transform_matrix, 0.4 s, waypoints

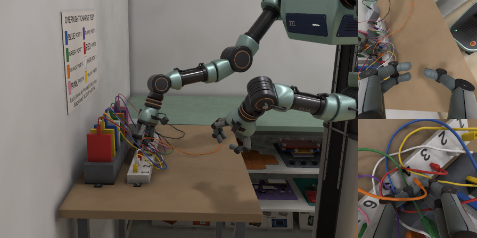R 658 -131 916, 32 17 -93, 74 57 36, 0, tips 0 -3 141, 12 12 147, -12 -4 143. L 447 124 998, 14 -61 -78, -61 57 -55, 22, tips 0 20 129, 12 -19 130, -12 -19 131. Base. Camera 915 1172 1398, -28 -92 -27, -96 29 1
right matrix: -0.591 0.739 0.324 0.658 0.804 0.570 0.168 -0.131 -0.060 0.360 -0.931 0.916; gripper: 0.000; thumb: 0.000 -0.003 0.141; index: 0.012 0.012 0.147; middle: -0.012 -0.004 0.143
left matrix: -0.780 -0.611 0.137 0.447 -0.554 0.572 -0.605 0.124 0.291 -0.548 -0.784 0.998; gripper: 0.022; thumb: 0.000 0.020 0.129; index: 0.012 -0.019 0.130; middle: -0.012 -0.019 0.131
base: 0.000 0.000 0.000

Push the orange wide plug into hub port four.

right matrix: -0.592 0.739 0.323 0.657 0.804 0.571 0.168 -0.131 -0.060 0.359 -0.932 0.914; gripper: 0.022; thumb: 0.000 -0.022 0.146; index: 0.012 0.019 0.146; middle: -0.012 0.017 0.147
left matrix: -0.780 -0.611 0.137 0.447 -0.554 0.572 -0.605 0.125 0.291 -0.548 -0.784 0.998; gripper: 0.021; middle: -0.012 -0.018 0.131
